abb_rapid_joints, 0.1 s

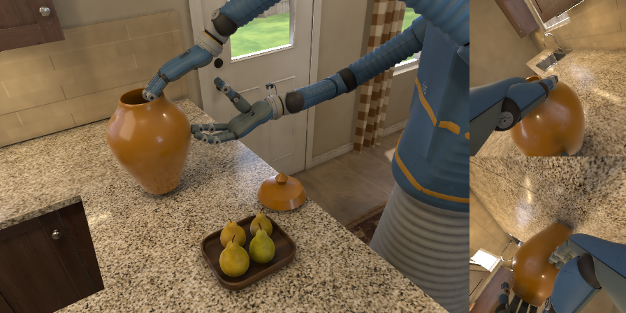R joints 49 15 114 94 -20 35 68, 846 153 290, 70 45 56, 46 31 -83, 154, tips 26 -17 196, 37 168 198, 7 168 200, -22 168 194. L joints 132 -15 4 70 -45 -36 80, 929 194 299, 10 6 -99, -84 -53 -12, 0, tips 106 -152 127, 41 -130 168, 8 -136 178, -23 -127 169. Torso joints 401. Camera 440 1124 756, 27 -80 -54, -96 -27 -7
T_ROB_R: MoveAbsJ [48.9,15.1,113.7,94.2,-20.2,35.4,68.4], vmax, fine, tool0;
T_ROB_R: g_MoveTo 153.6;
T_ROB_R: Set_thumb [26.5,-17.4,196.3];
T_ROB_R: Set_index [37.1,168.0,198.1];
T_ROB_R: Set_middle [7.0,167.9,199.6];
T_ROB_R: Set_ring [-22.0,168.5,193.7];
T_ROB_L: MoveAbsJ [131.6,-14.8,3.7,70.0,-45.4,-36.2,79.9], vmax, fine, tool0;
T_ROB_L: g_MoveTo 0.0;
T_ROB_L: Set_thumb [106.4,-152.4,127.2];
T_ROB_L: Set_index [41.2,-130.0,167.7];
T_ROB_L: Set_middle [8.4,-135.5,177.6];
T_ROB_L: Set_ring [-23.5,-126.9,169.3];
Set_torso [400.8];

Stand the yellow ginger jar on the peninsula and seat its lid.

T_ROB_R: MoveAbsJ [47.4,14.3,115.3,93.2,-24.0,32.9,70.0], vmax, fine, tool0;
T_ROB_R: Set_thumb [26.3,-17.3,196.4];
T_ROB_R: Set_index [36.4,172.1,196.5];
T_ROB_R: Set_middle [7.0,167.8,199.6];
T_ROB_R: Set_ring [-22.1,168.4,193.7];
T_ROB_L: MoveAbsJ [133.3,-17.5,1.6,72.0,-46.5,-34.5,83.2], vmax, fine, tool0;
T_ROB_L: Set_thumb [105.9,-151.8,127.0];
T_ROB_L: Set_index [42.0,-123.3,163.0];
T_ROB_L: Set_middle [8.6,-135.7,176.9];
T_ROB_L: Set_ring [-23.6,-121.5,166.6];
